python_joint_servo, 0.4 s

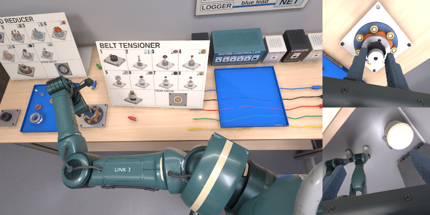R joints -17 125 17 112 -59 76 -152, 388 -354 256, 0 0 -100, 0 -100 0, 110. L joints 108 127 -104 70 -101 87 99, 38 746 71, -1 0 -100, -42 -91 0, 32. Torso joints 432. Base. Camera -14 255 790, 28 28 -92, 52 -85 -10
right.servo_j([-0.294, 2.187, 0.301, 1.948, -1.031, 1.322, -2.647])
right.gripper.move(0.110)
left.servo_j([1.889, 2.223, -1.815, 1.221, -1.759, 1.520, 1.735])
left.gripper.move(0.032)
torso.move(0.432)
base.move(0.000, 0.000, 0.000)

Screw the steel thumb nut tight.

left.servo_j([1.888, 2.224, -1.815, 1.222, -1.758, 1.520, 1.736])
left.gripper.move(0.000)
